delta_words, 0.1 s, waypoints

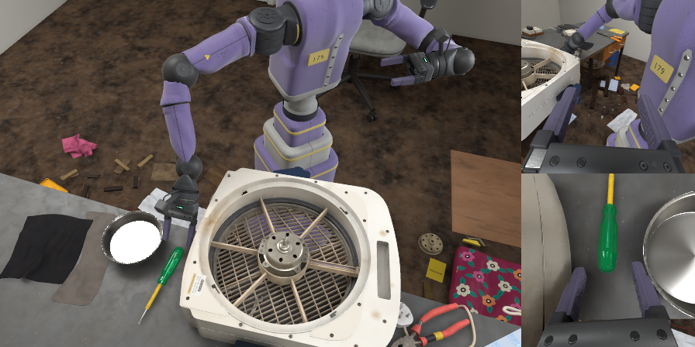R -203 861 481, -18 72 -67, -97 0 26, 51. L 324 614 811, -99 7 -14, -14 -2 99, 68. Camera 1636, 0 78 62, 100 0 0

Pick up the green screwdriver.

R right 1 near 1 tipaway 0 L right 1 tipaway 0
